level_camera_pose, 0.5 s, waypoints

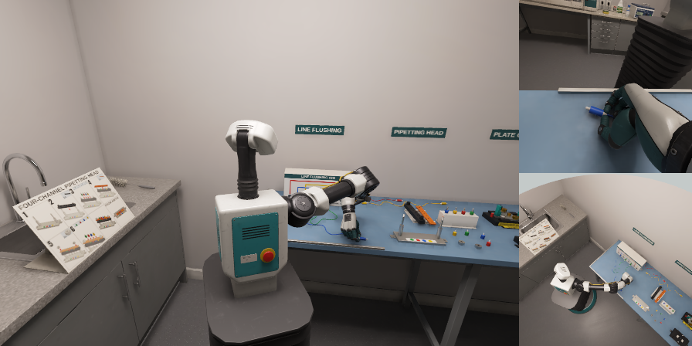R 477 751 1087, 39 89 -24, -53 0 -85, 0, tips 18 36 106, 20 53 107, 7 44 66, -10 40 59, -21 40 53. Base. Camera 746, 0 34 94, 100 0 0
R619688522539589476447500415000t500500500i500500500m500500500r500500500l500500500 B500500500

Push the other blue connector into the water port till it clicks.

R620679524537590480450501413000t500503499i500498499m500500501r499502500l500501500
